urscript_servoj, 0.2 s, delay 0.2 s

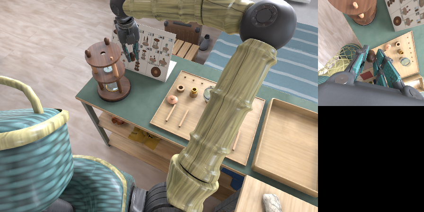R joints 134 28 55 103 126 75 37, 694 -61 409, 0 -1 -100, 36 -93 1, 24. Torso joints 687. Camera 0 -215 1065, 54 3 -84, 3 -100 -2
servoj([2.3473, 0.4890, 0.9646, 1.8057, 2.2044, 1.3022, 0.6393])
rq_move(201)
set_torso([0.687])

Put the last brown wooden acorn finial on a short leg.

servoj([2.2819, 0.3228, 1.0138, 1.5955, 2.2503, 1.3334, 0.6195])
rq_move(255)
